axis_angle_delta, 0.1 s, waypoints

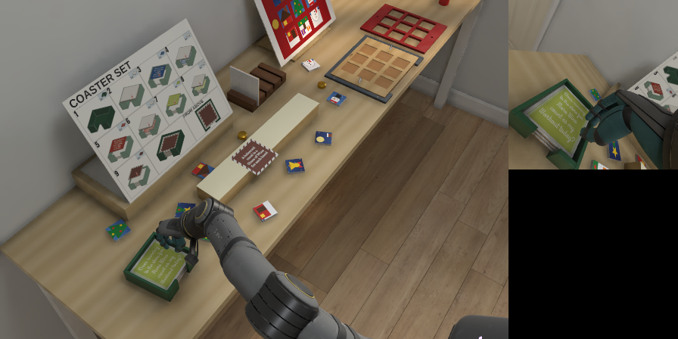R 618 70 77, 7 2 -100, 94 34 7, 13, tips 13 26 104, 18 52 105, 3 52 105. Base. Camera 26 362 1094, 47 -44 -76, -68 -73 0

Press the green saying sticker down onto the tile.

position: 0.0 0.0 0.0; rotation: 0.30 -0.89 0.36 0.1; gripper: 1.3; thumb: 0.0 -0.1 0.0; index: 0.0 0.0 0.0; middle: 0.0 -0.1 0.0
base: 0.0 0.1 0.0
